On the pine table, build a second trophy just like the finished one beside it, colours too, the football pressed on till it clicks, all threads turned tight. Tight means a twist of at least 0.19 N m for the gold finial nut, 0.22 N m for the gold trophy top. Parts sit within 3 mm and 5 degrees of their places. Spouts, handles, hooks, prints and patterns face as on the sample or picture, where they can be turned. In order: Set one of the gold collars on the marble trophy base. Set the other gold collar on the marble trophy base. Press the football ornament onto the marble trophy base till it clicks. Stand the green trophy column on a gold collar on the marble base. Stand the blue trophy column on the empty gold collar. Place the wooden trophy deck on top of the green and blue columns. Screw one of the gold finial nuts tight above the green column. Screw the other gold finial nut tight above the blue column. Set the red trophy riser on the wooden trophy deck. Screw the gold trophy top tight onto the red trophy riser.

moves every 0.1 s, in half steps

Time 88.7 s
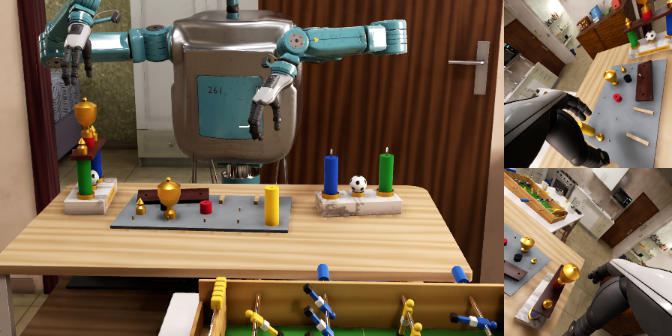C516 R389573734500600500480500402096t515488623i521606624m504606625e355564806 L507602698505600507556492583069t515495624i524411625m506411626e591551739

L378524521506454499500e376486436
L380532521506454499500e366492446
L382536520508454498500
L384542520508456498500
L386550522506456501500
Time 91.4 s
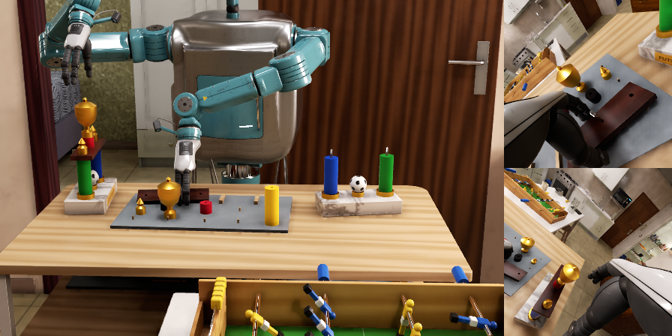C516 R389573734500600500480500402096t515488623i521606624m504606625e355564807 L456645706499599517496483598069t515495624i524411625m506412625e526570728

hold
Lt500494500i500505500
L500502502t500495500i500505500m500505500
Lt500496500i500505500m500505500
Lt500496500i500505500m500505500
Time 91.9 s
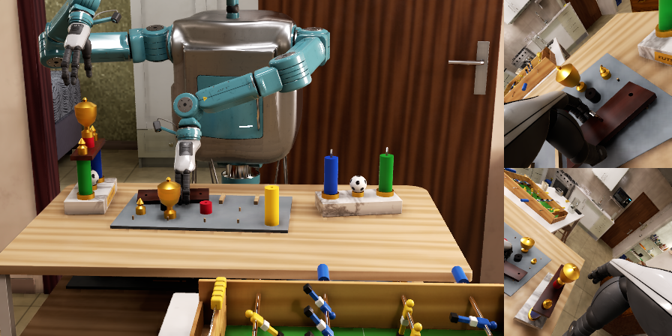C516 R389573734500600500480500402096t515488623i521606624m504606625e355564807 L456646707499599517496483598054t515487624i524418625m506419625e526570728

Lt500496500i500505500m500505500
Lt500501500i500505500m500499500
Lt500495500i500502500m500502500
Lt501482497i499507499m500508498
Lt502470493i499512498m500514496
Lt502468493i499515498m500515496
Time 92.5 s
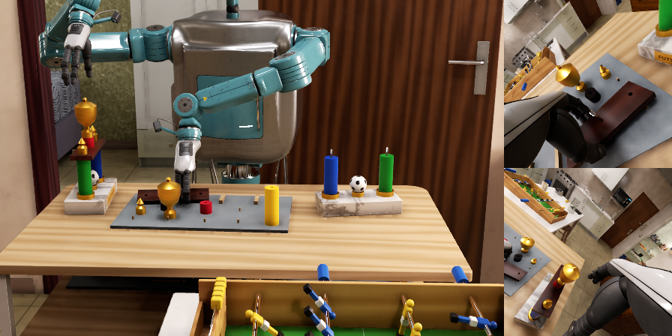C516 R389573734500600500480500402096t515488623i521606624m504606625e355564807 L456646707499598517496483598049t516485624i524421625m506421625e526571728

L500494500t502468492i499517497m500517495
L500484500
L504464497
L508442498m499516496
L526422497
